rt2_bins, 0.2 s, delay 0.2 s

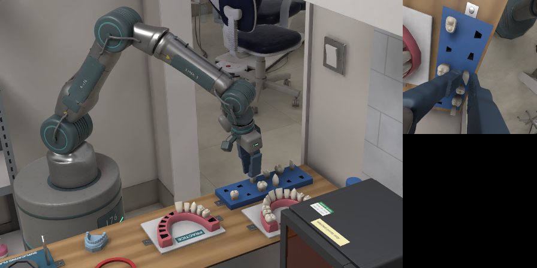R 609 78 52, 4 19 -98, -80 60 8, 17. Camera 1175 -1347 958, -40 80 -46, 90 43 -4

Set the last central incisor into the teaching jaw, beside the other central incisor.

0 129 127 123 128 128 128 208
